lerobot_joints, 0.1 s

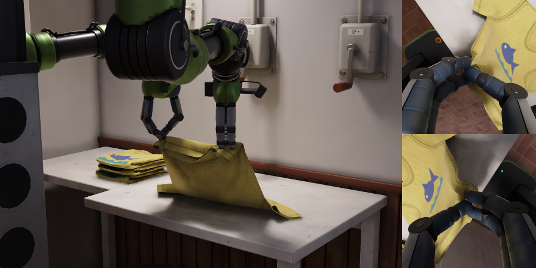R joints -18 -11 107 12 -58 161, 436 -81 179, 0 0 -100, -82 -57 -1, 0, tips 0 -4 140, 12 5 144, -12 3 143. L joints -14 -12 108 16 -59 155, 435 108 179, 0 0 -100, 82 -57 0, 0, tips 0 2 140, 12 -6 144, -12 -1 142. Torso joints 816. Base. Camera -561 -830 431, 76 62 -18, 63 -77 -1
{"right_j1.pos": -18.5, "right_j2.pos": -10.8, "right_j3.pos": 107.1, "right_j4.pos": 12.2, "right_j5.pos": -57.7, "right_j6.pos": 161.1, "right_grip.pos": 0, "right_thumb_x.pos": 0.0, "right_thumb_y.pos": -4.3, "right_thumb_z.pos": 140.3, "right_index_x.pos": 11.5, "right_index_y.pos": 5.4, "right_index_z.pos": 143.6, "right_middle_x.pos": -11.5, "right_middle_y.pos": 3.3, "right_middle_z.pos": 143.1, "left_j1.pos": -13.7, "left_j2.pos": -11.8, "left_j3.pos": 108.0, "left_j4.pos": 15.6, "left_j5.pos": -58.9, "left_j6.pos": 155.5, "left_grip.pos": 0, "left_thumb_x.pos": 0.0, "left_thumb_y.pos": 1.9, "left_thumb_z.pos": 139.9, "left_index_x.pos": 11.5, "left_index_y.pos": -5.8, "left_index_z.pos": 143.8, "left_middle_x.pos": -11.5, "left_middle_y.pos": -0.7, "left_middle_z.pos": 142.2, "t1.pos": 815.9, "forward.pos": 0.0, "left.pos": 0.0, "turn_left.pos": 0.0}

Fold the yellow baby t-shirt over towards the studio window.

{"right_j1.pos": -18.3, "right_j2.pos": -11.2, "right_j3.pos": 109.8, "right_j4.pos": 12.6, "right_j5.pos": -60.2, "right_j6.pos": 160.6, "right_grip.pos": 0, "right_thumb_x.pos": 0.0, "right_thumb_y.pos": 18.7, "right_thumb_z.pos": 125.1, "right_index_x.pos": 11.5, "right_index_y.pos": -15.1, "right_index_z.pos": 132.3, "right_middle_x.pos": -11.5, "right_middle_y.pos": -15.2, "right_middle_z.pos": 132.8, "left_j1.pos": -13.9, "left_j2.pos": -12.2, "left_j3.pos": 110.6, "left_j4.pos": 15.6, "left_j5.pos": -61.3, "left_j6.pos": 155.6, "left_grip.pos": 0, "left_thumb_x.pos": 0.0, "left_thumb_y.pos": -19.3, "left_thumb_z.pos": 125.0, "left_index_x.pos": 11.5, "left_index_y.pos": 15.8, "left_index_z.pos": 132.5, "left_middle_x.pos": -11.5, "left_middle_y.pos": 14.2, "left_middle_z.pos": 132.2, "t1.pos": 816.0, "forward.pos": 0.0, "left.pos": 0.0, "turn_left.pos": 0.0}
